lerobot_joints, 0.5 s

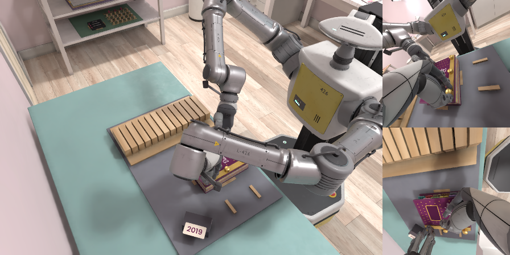R joints 126 54 -115 114 -83 23 35, 579 29 85, 62 76 -18, -12 -14 -98, 0, tips 17 39 134, 17 63 135, 6 47 80, -11 43 71. L joints 99 40 -74 59 139 -108 -98, 658 129 68, -1 -1 -100, 85 53 -1, 9, tips 16 -34 134, 26 -60 135, 6 -58 135, -11 -47 60. Torso joints 420. Base. Camera 935 540 853, -30 -59 -75, -89 45 1
{"right_j1.pos": 126.1, "right_j2.pos": 54.3, "right_j3.pos": -115.0, "right_j4.pos": 113.8, "right_j5.pos": -83.2, "right_j6.pos": 22.7, "right_j7.pos": 35.1, "right_grip.pos": 0, "right_thumb_x.pos": 16.6, "right_thumb_y.pos": 39.0, "right_thumb_z.pos": 134.1, "right_index_x.pos": 17.2, "right_index_y.pos": 63.0, "right_index_z.pos": 135.2, "right_middle_x.pos": 6.3, "right_middle_y.pos": 47.0, "right_middle_z.pos": 80.4, "right_ring_x.pos": -10.6, "right_ring_y.pos": 43.2, "right_ring_z.pos": 71.4, "left_j1.pos": 98.8, "left_j2.pos": 40.2, "left_j3.pos": -73.9, "left_j4.pos": 59.4, "left_j5.pos": 138.9, "left_j6.pos": -107.9, "left_j7.pos": -97.9, "left_grip.pos": 9, "left_thumb_x.pos": 15.8, "left_thumb_y.pos": -33.8, "left_thumb_z.pos": 134.0, "left_index_x.pos": 25.6, "left_index_y.pos": -60.2, "left_index_z.pos": 135.0, "left_middle_x.pos": 6.4, "left_middle_y.pos": -58.1, "left_middle_z.pos": 134.9, "left_ring_x.pos": -10.7, "left_ring_y.pos": -47.1, "left_ring_z.pos": 60.3, "t1.pos": 420.4, "forward.pos": 0.0, "left.pos": 0.0, "turn_left.pos": 0.0}

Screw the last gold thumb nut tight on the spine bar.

{"right_j1.pos": 126.2, "right_j2.pos": 54.1, "right_j3.pos": -115.6, "right_j4.pos": 114.1, "right_j5.pos": -85.1, "right_j6.pos": 21.9, "right_j7.pos": 36.8, "right_grip.pos": 1, "right_thumb_x.pos": 16.4, "right_thumb_y.pos": 38.8, "right_thumb_z.pos": 134.1, "right_index_x.pos": 17.2, "right_index_y.pos": 63.1, "right_index_z.pos": 135.2, "right_middle_x.pos": 6.2, "right_middle_y.pos": 49.2, "right_middle_z.pos": 83.1, "right_ring_x.pos": -10.6, "right_ring_y.pos": 43.3, "right_ring_z.pos": 71.1, "left_j1.pos": 99.2, "left_j2.pos": 44.9, "left_j3.pos": -76.2, "left_j4.pos": 65.3, "left_j5.pos": 140.9, "left_j6.pos": -97.6, "left_j7.pos": -85.6, "left_grip.pos": 12, "left_thumb_x.pos": 15.8, "left_thumb_y.pos": -32.8, "left_thumb_z.pos": 134.0, "left_index_x.pos": 25.5, "left_index_y.pos": -61.4, "left_index_z.pos": 135.2, "left_middle_x.pos": 6.4, "left_middle_y.pos": -59.2, "left_middle_z.pos": 135.0, "left_ring_x.pos": -10.7, "left_ring_y.pos": -47.1, "left_ring_z.pos": 60.2, "t1.pos": 420.9, "forward.pos": 0.1, "left.pos": -0.1, "turn_left.pos": 0.0}
